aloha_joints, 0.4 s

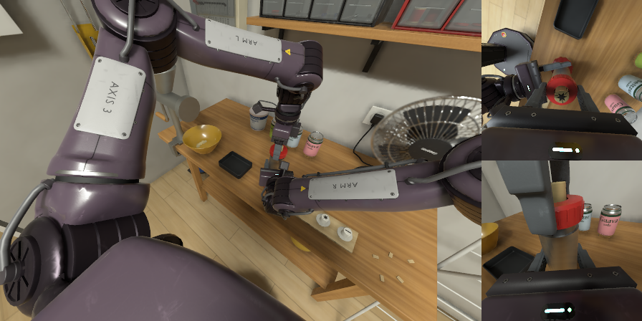R joints 108 -13 -133 97 -29 -62 -12, 550 158 106, 88 39 -26, 41 -91 0, 51. L joints 130 22 -130 89 -68 37 -109, 535 152 192, 0 0 -100, 99 17 0, 59. Torso joints 714. Base. Camera 123 44 571, 58 37 -73, 54 -84 0
[2.277, 0.382, -2.265, 1.560, -1.195, 0.647, -1.901, 0.54, 1.887, -0.222, -2.324, 1.692, -0.511, -1.087, -0.214, 0.47, 0.714, 0.000, 0.000, 0.000]

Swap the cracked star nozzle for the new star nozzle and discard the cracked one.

[2.218, 0.415, -2.169, 1.536, -1.293, 0.590, -1.071, 0.43, 1.888, -0.221, -2.323, 1.692, -0.512, -1.084, -0.214, 0.35, 0.713, 0.000, 0.000, 0.000]
